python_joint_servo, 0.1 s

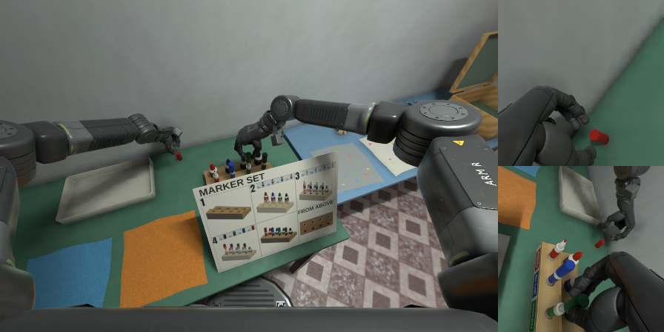R joints 85 21 -103 74 115 -44 -42, 512 4 166, -1 0 -100, 13 99 0, 11, tips 14 33 124, 24 56 126, 7 61 125, -10 43 56, -22 42 51. L joints 85 40 -121 66 70 -26 47, 623 314 88, 0 0 -100, -100 3 0, 30, tips 15 -24 124, 24 -69 125, 7 -69 125, -10 -41 66, -21 -39 59. Torso joints 392. Base. Head 0 52. Camera 69 2 677, 61 0 -79, 0 -100 0
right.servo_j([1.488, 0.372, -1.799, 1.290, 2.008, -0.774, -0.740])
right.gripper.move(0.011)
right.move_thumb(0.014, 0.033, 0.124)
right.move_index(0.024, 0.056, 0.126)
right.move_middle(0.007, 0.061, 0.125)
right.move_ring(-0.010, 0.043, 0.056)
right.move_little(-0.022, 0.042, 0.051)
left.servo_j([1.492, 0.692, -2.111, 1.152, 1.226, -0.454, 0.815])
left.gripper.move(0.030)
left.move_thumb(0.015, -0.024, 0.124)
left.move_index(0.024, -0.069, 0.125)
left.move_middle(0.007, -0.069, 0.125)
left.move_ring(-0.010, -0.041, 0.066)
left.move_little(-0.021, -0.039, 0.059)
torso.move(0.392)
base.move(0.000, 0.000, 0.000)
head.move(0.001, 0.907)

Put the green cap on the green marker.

right.servo_j([1.478, 0.371, -1.800, 1.288, 2.003, -0.768, -0.744])
right.gripper.move(0.000)
right.move_thumb(0.017, 0.049, 0.119)
right.move_index(0.022, 0.049, 0.123)
right.move_middle(0.006, 0.053, 0.122)
right.move_ring(-0.010, 0.043, 0.055)
right.move_little(-0.021, 0.041, 0.051)
left.gripper.move(0.031)
left.move_index(0.024, -0.070, 0.125)
left.move_middle(0.007, -0.070, 0.125)
